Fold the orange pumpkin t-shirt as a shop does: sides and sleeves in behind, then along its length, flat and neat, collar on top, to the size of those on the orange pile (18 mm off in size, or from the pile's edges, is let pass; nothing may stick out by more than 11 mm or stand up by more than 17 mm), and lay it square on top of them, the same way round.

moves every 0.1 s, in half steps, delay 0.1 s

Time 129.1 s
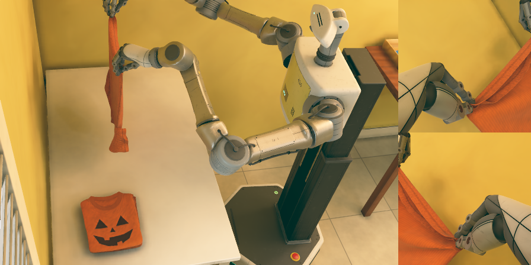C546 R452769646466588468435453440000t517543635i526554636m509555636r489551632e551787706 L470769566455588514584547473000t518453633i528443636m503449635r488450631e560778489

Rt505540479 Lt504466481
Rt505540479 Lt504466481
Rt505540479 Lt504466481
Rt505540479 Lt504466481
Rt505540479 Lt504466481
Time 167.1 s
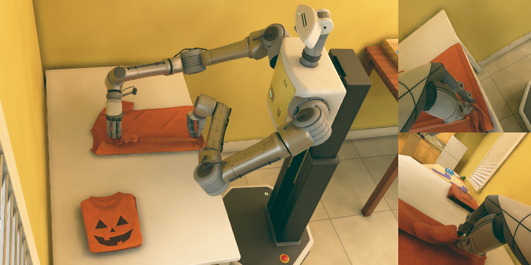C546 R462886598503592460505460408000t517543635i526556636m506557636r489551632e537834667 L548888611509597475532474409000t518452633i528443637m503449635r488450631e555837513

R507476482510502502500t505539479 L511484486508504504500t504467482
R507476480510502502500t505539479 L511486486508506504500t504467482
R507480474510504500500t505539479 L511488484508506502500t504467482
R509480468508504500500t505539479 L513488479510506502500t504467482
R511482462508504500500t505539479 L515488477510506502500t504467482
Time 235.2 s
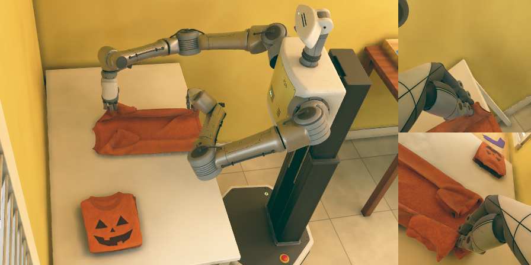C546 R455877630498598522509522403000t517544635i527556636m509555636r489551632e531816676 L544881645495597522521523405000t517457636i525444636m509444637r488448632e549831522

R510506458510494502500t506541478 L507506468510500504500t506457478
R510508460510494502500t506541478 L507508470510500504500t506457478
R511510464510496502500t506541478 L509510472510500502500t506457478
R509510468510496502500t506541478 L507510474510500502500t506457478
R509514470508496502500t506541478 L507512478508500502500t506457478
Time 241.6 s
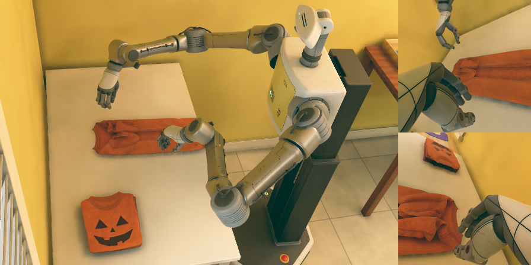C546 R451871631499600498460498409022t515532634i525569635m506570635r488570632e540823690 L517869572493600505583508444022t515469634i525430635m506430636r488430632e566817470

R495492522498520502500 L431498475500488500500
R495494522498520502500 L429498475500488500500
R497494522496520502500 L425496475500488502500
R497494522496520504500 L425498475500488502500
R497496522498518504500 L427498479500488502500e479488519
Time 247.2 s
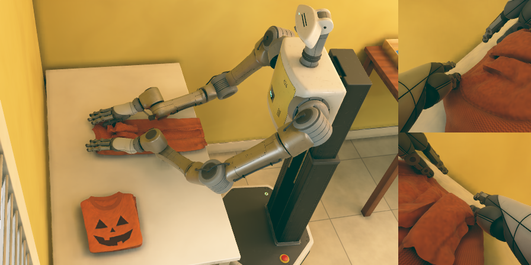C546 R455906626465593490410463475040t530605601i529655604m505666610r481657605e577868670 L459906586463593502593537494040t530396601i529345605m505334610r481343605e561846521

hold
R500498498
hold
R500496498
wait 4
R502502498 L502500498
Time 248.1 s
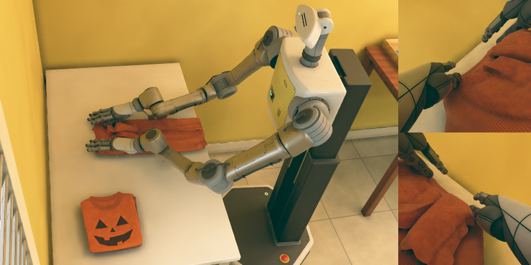C546 R455906626465593490410463475040t530605601i529655604m505666610r481657605e577868670 L459906586463593502593537494040t530396601i529345605m505334610r481343605e561846521

L502502498
R502502498 L502502500
R502500500 L502500500
R504502500 L502500500
hold
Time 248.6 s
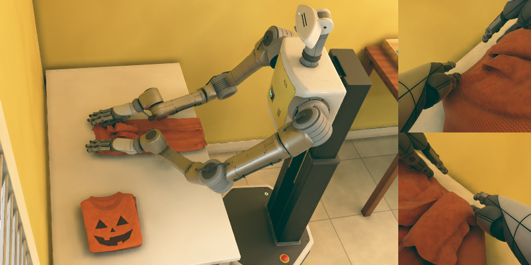C546 R455907626465593490410463475039t530605601i529655604m505666610r481657605e577868670 L459907586463593502593537494040t530395601i529345605m505334610r481343605e561846522

R502502498 L504502500
hold
R502502498 L502500498
Rt500499501
R502502500 L502500500
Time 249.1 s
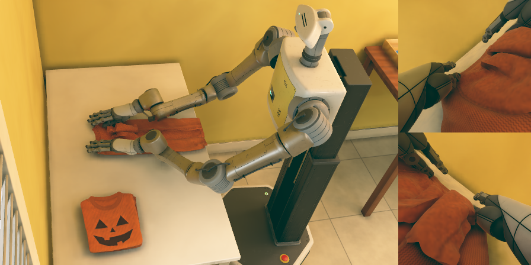C546 R455908626464593490410463475039t531605600i529655604m505666610r481657605e577868669 L459907586463593502593537494040t530395601i529345605m505334610r481343605e561847522

R502502500 L502502500
R502502500
R502502498t499498503
hold
hold
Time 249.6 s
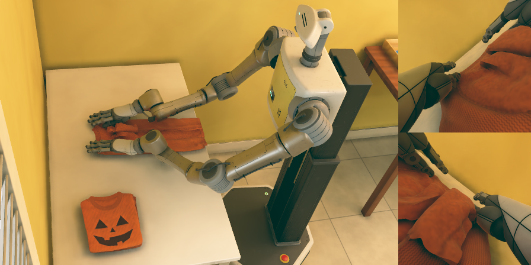C546 R455909626464593490411463475038t531606599i529655604m505666610r481657605e577868669 L459908586463593502593537494040t530395601i529345605m505334610r481343605e561847523

Rt499497504
R502492500t499496504 L502492498
R502478500t499496505 L502482498
R502464500t499495506 L502470496t500501500
R502450498t499498503 L504458494
R504452496t500501499 L506452490500500498500t500501500
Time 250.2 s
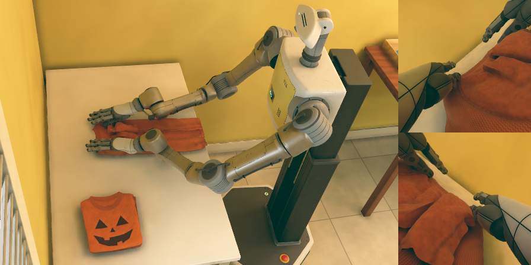C546 R455905626464593490410463475042t530602604i529655604m505666610r481657605e577868671 L459905586463593502593537494040t530395601i529345605m505334610r481343605e561846521

R508466494500498502500t501503496 L508452488500504496500t500500501
R518482487500494504500t501503497 L509454480500510492500t500499500e484470455
R531490477498492504500 L515458473500514488500e484462443
R537492473498492504500 L521460467499516486500e486458439
R537496473498492504500 L525464463499516486500e490458436
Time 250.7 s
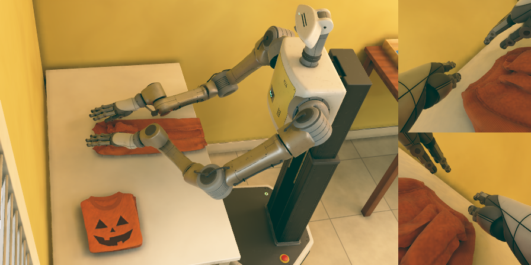C546 R458898624463592488412461472040t530604602i529655604m505666610r481657605e578868673 L461893582468595504594532488040t530395601i529345605m505334610r481343605e558840510

R527502479500492502500 L522466461498514488500
R516514489 L519474463498512488500
R504526498 L513478469498512490500
R502540500 L511482472500510490500
R502542500 L509486476500508492500
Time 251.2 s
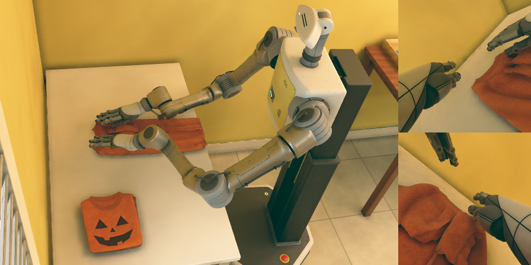C546 R463900619462592486414460468040t530604601i529655604m505666610r481657605e582870673 L466886573479598505595522476039t531395601i529345605m505334610r481343605e557830495

R502536500 L507488482498506494500
R502522500 L506494488498504496500
R502510500 L504496494500502498500
hold
hold
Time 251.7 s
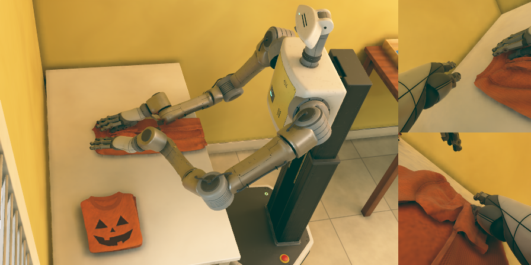C546 R463908619462591486414459468039t531606600i529655604m505666610r481657605e584871671 L468884568484598505594517471039t531395601i529345605m505334610r481343605e556826490

R502500500500500500500
hold
R500502500t499498502
R500502500t499497503
R502502500
R502502500t499496504
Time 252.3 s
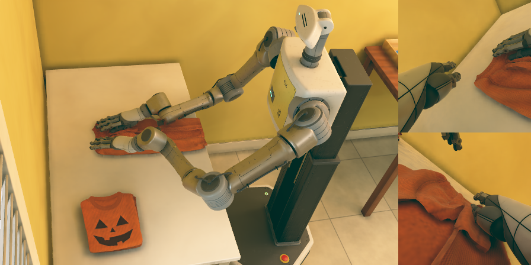C546 R463909619462591486414459468038t531606599i529655604m505666610r481657605e584871670 L468884568484598505594517471039t531395601i529345605m505334610r481343605e556826490

R502504500t499496505
hold
R502504500
R502506500t499495506
Rt498495507
Rt498494507
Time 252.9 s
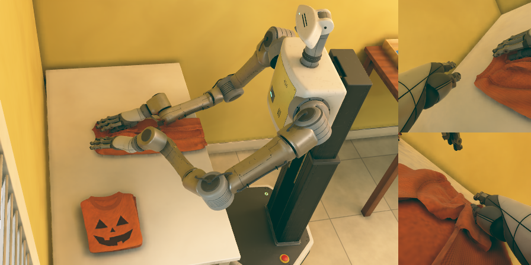C546 R463909619461591485415459468038t531606598i529655604m505666610r481657605e584871670 L468884568484598505594517471039t531395601i529345605m505334610r481343605e556826490

Rt498493508
R502506500
Rt498492509
hold
Rt498491510
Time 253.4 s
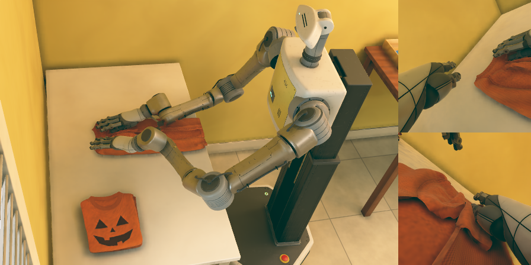C546 R463909619461591485415459469037t531607598i529655604m505666610r481657605e584871670 L468884568484598505594517471039t531395601i529345605m505334610r481343605e556826490

L502500500
Rt498491510
R502494500500500500500t497490511
R502486502502500498500
R500476502
R500458504
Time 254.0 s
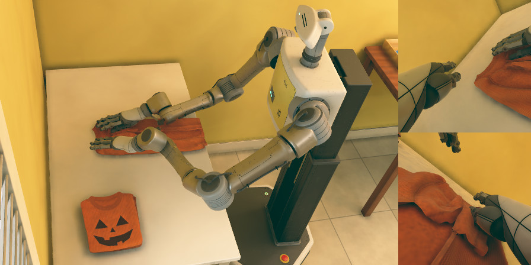C546 R463907619462591485414459468043t530602604i529655604m505666610r481657605e584871671 L468884568484598505594517471039t531395601i529345605m505334610r481343605e556826490

R500448506502498498500t499497503
R498446506504492496500t501503497
R494450510506486492500t502507493
R489454516508482488500t502507493
R485458525507480486500
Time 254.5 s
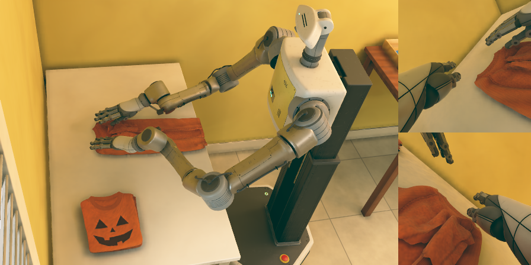C546 R462895622467593486415464461043t530602605i529655604m505666610r481657605e578866680 L468884568484598505594517471039t531395601i529345605m505334610r481343605e556826490

R481460533507478486500
R478460539507478486500
R472464545507478486500
R468468549507478486500
R468472547508480488500
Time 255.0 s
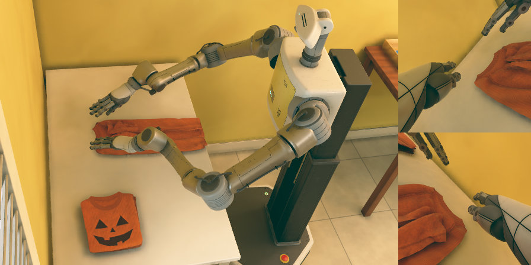C546 R457886631481598489421478443040t530604602i529655604m505666610r481657605e562846697 L468884569484598505594517471039t531395601i529345605m505334610r481343605e556826490

R472476543506484490500
R479484535504488492500
R489488522502492494500
R496494510
hold
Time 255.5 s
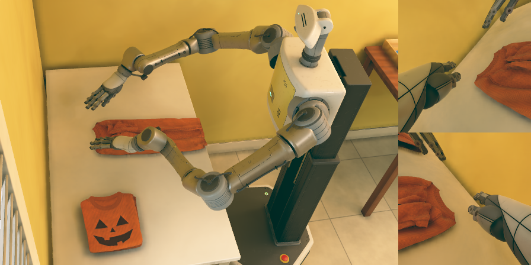C546 R451882641490599491427487433040t530604602i529655604m505666610r481657605e552830702 L468884569484598505594517471039t531395601i529345605m505334610r481343605e556826490

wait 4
R504498498
hold
hold
R502498498
hold
R502496496 L500496500
R492488488502506500500 L484486507500494498500
R479478477504512498500 L466474513500488494500
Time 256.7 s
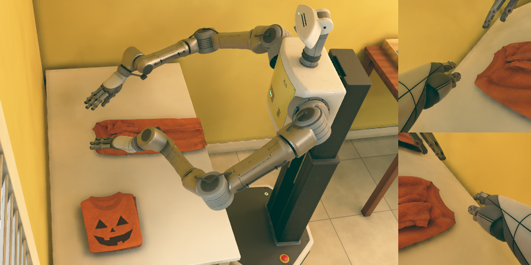C546 R451883641490599491427487433040t530604602i529655604m505666610r481657605e552830702 L468884569484599505594517471039t531395601i529345605m505334610r481343605e556826490

R473472471504516498500 L455466518498486492500
R471468469504516498500 L453466516498484494500
R471470469504516498500 L455464518498484494500
R473470471502516498500 L459466518498486494500
R485478481 L472474511498490496500
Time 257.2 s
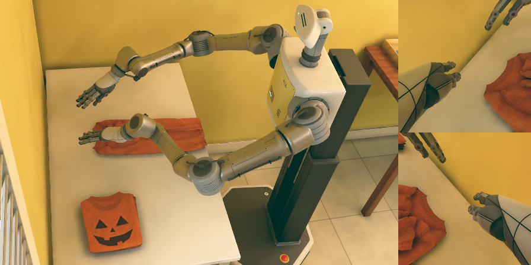C546 R444877634492600495419490443040t530604602i529655604m505666610r481657605e546829693 L456877573490599502598511483039t531395601i529345605m505334610r481343605e548819502

R496490492502504500500
hold
hold
R504496498
hold
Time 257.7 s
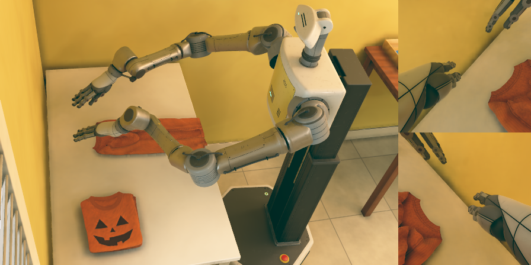C546 R441874632493600496416492447040t530604602i529655604m505666610r481657605e543829690 L453874574491600501599509487039t531395601i529345605m505334610r481343605e545817507

Lt499502502
Lt495520518i499508509m500506506r500502502
Lt488555534i498520519m501520516r502511511
Lt482591532i497536526m501533520r505522518
Lt484590516i498528519m501542518r507534521
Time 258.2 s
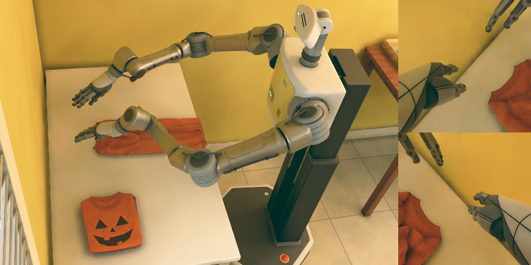C546 R441874632492600496416492447040t530604602i529655604m505666610r481657605e543829690 L453874574491600501599509487059t523428627i527358619m505348622r482350612e545817507

Li498520510m501530510r505524513
Lt495533495i499511505m501519504r503518508
Lr501510503
hold
Rt500499502i500499502
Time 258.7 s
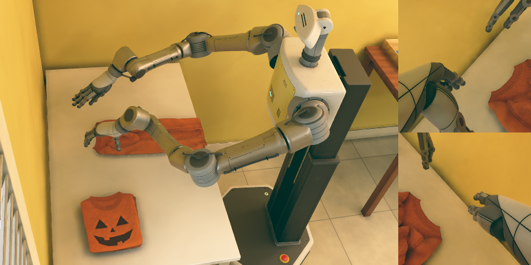C546 R441874632492600496416492447040t530604602i529655604m505666610r481657605e543829690 L453874574491600501599509487104t509509633i525388635m507387635r489385631e545817507

Rt495481517i499491511m500494506r501498502 Lr500501500
Rt488446533i498479520m501480516r503489511
Rt482410532i497470524m501467521r505479516
Rt484410516i497471519m501458518r506470519
Ri498479511m501470510r505469515
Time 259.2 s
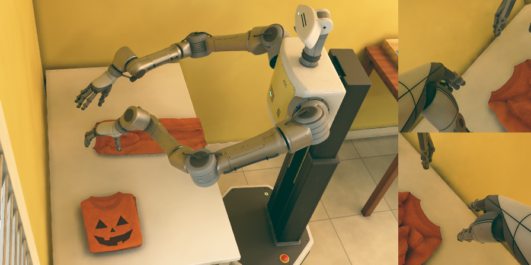C546 R441874632492600496416492447080t516538637i526629627m506639629r485641619e543829690 L453874574491600501599509487104t509510633i525388635m507387635r489387631e545817507

Rt495467495i499488506m501482504r503479509
Rm500493501r501489504
Rm500496500
R502498496t500503500i500496501m500495500r500495501 L500498500t501494501i500505501m500503500r500504500
R502500494t501507500i500494500m500493499r500492501 L498500502t501491501i500508501m500507500r500507500
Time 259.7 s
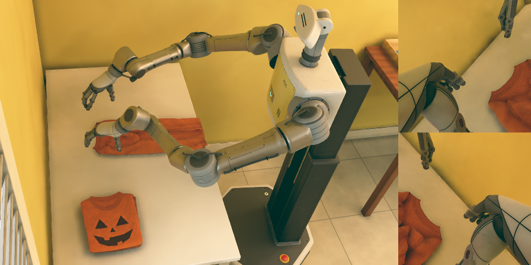C546 R441874632492600496416492447104t509490633i525611635m506613636r489614631e543829690 L453874574491600501599509487104t509510633i525388635m507387635r489387631e545817507

R500500492500502498500t502510501i500492500m500490500r500490500 L496500506500498500500t502489501i500510500m500510500r500510500
R500502488500504498500t502510500i500493499m500490500r500489500 L494502510500496498500t502489500i500510499m500511500r500510500
R497504486502504498500t502510500i500493499m500489500r500490500 L490504512500496496500t502490500i500510500m500511500r500511500
R499506486502504498500t502511500i500492500m500489500r500490500 L490504510500496498500t502490500i500510500m500511500r500511500
R498504488502504498500t502510500i500490500m500489500r500489500 L492504510500496498500t502490500i500510500m500510500r500511500
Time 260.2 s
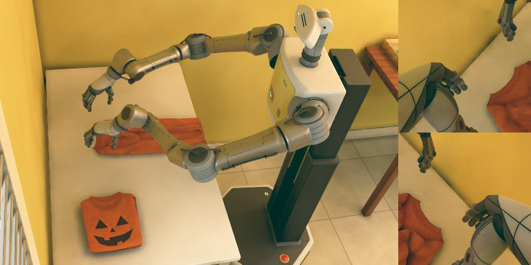C546 R440875630494600497415493449076t511506634i524598635m506598635r489598631e542829688 L450875577493600501599507490074t511493634i525405636m507403635r489402631e544817511

R500506488502504498500t502511500i500489500m500489500r500489500 L492506508500496498500t502490500i500510500m500510500r500511500
R500506488502504498500t502510500i500489500m500489500r500489500 L492506510500496498500t502490500i500511500m500511500r500511500
R500506488502504498500t502509500i500489500m500489500r500489500 L494508508500496498500t501491500i500511500m500511500r500511500
R500504488502504498500t501509500i500489500m500489500r500489500 L494506508500496498500t501491500i500511500m500511500r500511500
R500506488500506498500t501509500i500489500m500489500r500489500 L494506508500496498500t501491500i500506500m500511500r500511500e493494532
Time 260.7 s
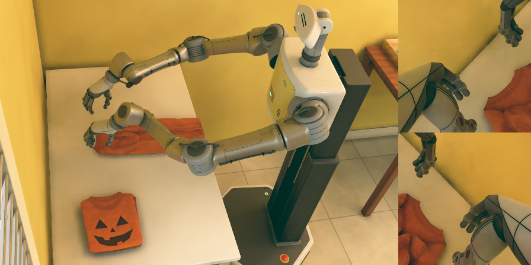C546 R440878627496600498413496452043t514521634i524581636m506580635r489581631e541830684 L448878580496600500600504493042t514479634i525422636m507420635r489420631e543817518

R500508490500506496500t501508500i500495500m500495500r500495500 L494506506500496498500t501492500i500505500m500505500r500505500
R500508492502504496500t500502500i500495500m500496500r500496500 L496508506500496498500t500497500i500504500m500505500r500504500
R500506492502504498500t500502500 L498510504500494496500i500501500m500501500
R502508494502504498500t500504499i500496499m500497499 L498508504t500495499i500504499m500503499
R502510494502504498500t500499500i500499500m500499500 L500508504500496498500t500499500i500501500m500501500
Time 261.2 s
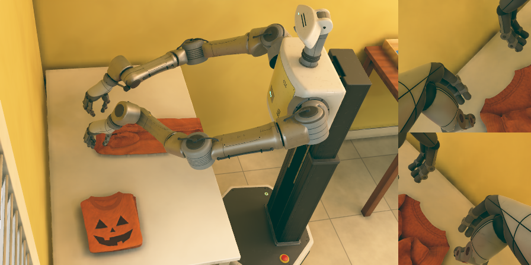C546 R439880625499600499410499456026t515529634i524571636m506571635r489572631e539830680 L446881582499600500600501498027t515471634i525428636m507429635r489429631e542816524

R502510492t500501500i500499500 L500508504t500498500i500502500m500501500
R502510492t500508498i500495499m500498499 L500510502500498498500t500493498i500505499m500503499
R502510496500502500500t500500501i501500500m500501500 L500510502t500501500i500499500m499500500
R502510496t500499501i500501500m500501500 L502510502i500498500m500499500
R502512496 L502512502500498500500
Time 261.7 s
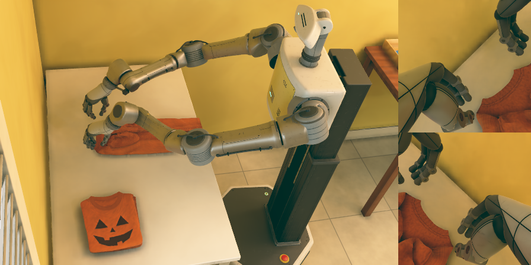C546 R439884624500600499409500458020t516533634i525568635m506570635r489571631e539831678 L445884583501600500600499499019t516467633i525432635m506431635r489429631e542817529

R502512496502500500500 L502514502
R504514496 L502514500
R504512496500502498500 L502514500
R504512496 L504512498
R502510498 L504510500500498498500
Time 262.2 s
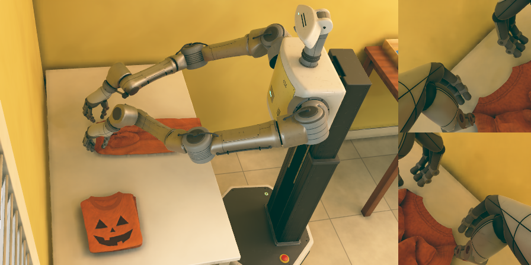C546 R439888623502600500409501458024t515531634i524570635m506571635r489571631e539833676 L445888584501600500600499500024t515470634i525430635m507429635r489429631e543819533

R502508498 L504506498
L504502500
R504500498502500500500
hold
L504498498
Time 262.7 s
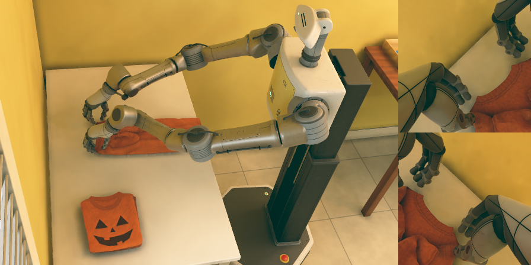C546 R439890623502600500409502458024t515531634i524570635m506571635r489571631e539833674 L445890584502600500600498501024t515470634i525430635m507429635r489429631e543819535

R502496500
hold
hold
hold
R504496498 L508496498
hold
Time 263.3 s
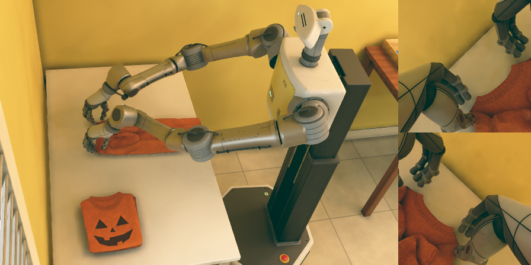C546 R438890623502600501409502458024t515531634i524570635m506571635r489571631e539833674 L445890584502600500600498501024t515470634i525430635m507429635r489429631e543819536

hold
L504496498
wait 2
R502502494500496500500 L502502502502504502500
R502508490500494502500 L500510504502508502500
R502514490500494502500 L500514504500508500500
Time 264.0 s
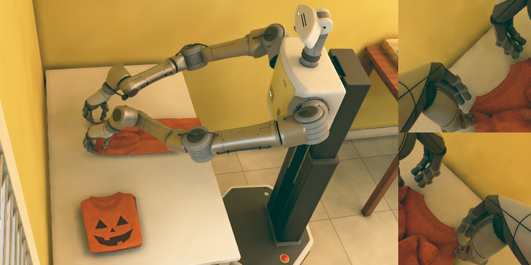C546 R438890622502600500410502457024t515531634i524570635m506571635r489571631e539833674 L445890584501600501600499499024t515470634i525430635m507429635r489429631e543820535

R502516494500494500500 L500514502500506500500
R504516498500494500500 L502514500500506500500
R504514500500494500500 L506516498
R504508500 L506508498
R502500498
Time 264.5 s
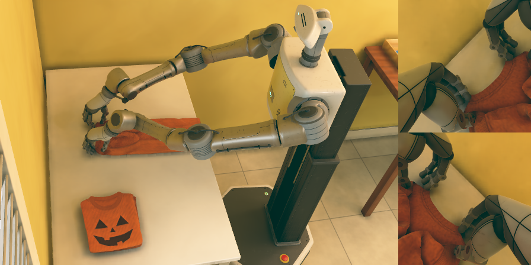C546 R438895622502600500412502452024t515531634i524570635m506571635r489571631e539834672 L444895585502600500600498494024t515470634i525430635m507429635r489429631e544821539

Lt500499500
hold
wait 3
R504500498t500500499 L504498498
L504500498
L506500498t500500501
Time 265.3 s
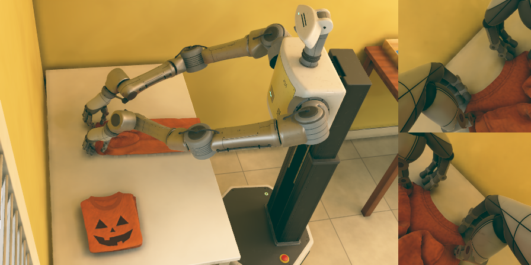C546 R439895622502600500412502452024t515530634i524570635m506571635r489571631e539834672 L444895585502600500600498494024t515469634i525430635m507429635r489429631e544821540

R502500500
Rt500502500i500499500r500497500
R502500498t500507499i500496499m500498499r500494500
Rt501512497i500494498m500497499
Rt501511497i500494498m500496499 Lt500501500
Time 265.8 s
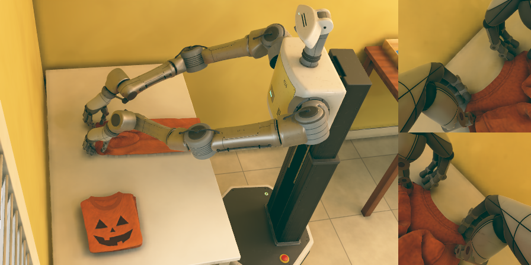C546 R438895622502600500412502452019t516534633i524568635m506570635r489567631e539834672 L444895585502600500600498494023t515469635i525430635m507429635r489429631e544821540

Rt500505499i500497500m500498500r500498500
Rt499499501i500501501
Rt499502500i500499500m500499500 L506500498t501496500i500502500m500502500r500502500
R506498500t501516494i499491497m500494498r500498500 L508500498t501494500i500504500m500505500r500505500
R506498502t503528487i498483493m500490496 L510500498i500504500
R506498502t502525488i498485494r500498500 L510500498t501494499i500504500m500505500r500505500
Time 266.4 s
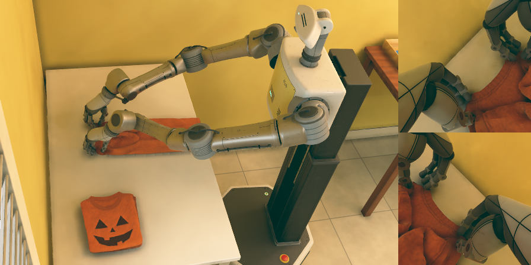C546 R439895622502600500412502452004t518544631i524562633m506566634r489564631e539834672 L444895585502600500600498494020t516467635i525431635m507431635r489431631e544821540

R506498502t501518491i498487495m500494498r500498500 L510502498t501494499i500504500m500505500r500505500
R508498502t501516492i497485494m500496500r500497500 L510502498t501495500i500504500m500505500r500505500
R508498502t501517492i497483494m500496500r500497500 L510500498i500505500m500505500r500505500
R506498502t501518491i497482493m499496499r500497500 L510500498t501496500i500505500m500505500r500505500
R506498502t501518490i498481492m499496499r500497500 L510502498t501495500i500505500m500505500r500505500
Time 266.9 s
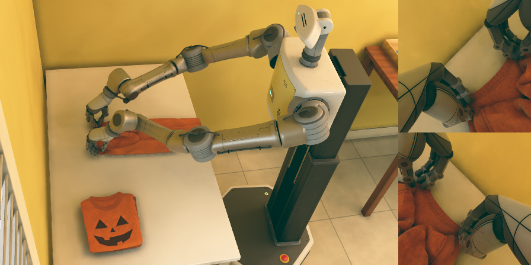C546 R440895622501600500412501452000t520554628i524561634m506557632r489560632e540835674 L446895585502600500600498494006t517460635i525437635m507439635r489439631e544822537

Rt501519490i497480492m500496499r500497500 Lt501495500i500506500m500505500r500505500
Rt501519489m500496499 Lt501495500i500506500m500506500r500505500
Rt501519490r500498500 Lt501494499i500506499m500506499r500505500
Rt501520489i499478490m500496499 Lt501494499i499504499m500502499
Rt502520489m500497499 Lt502479492i497511495m499506496
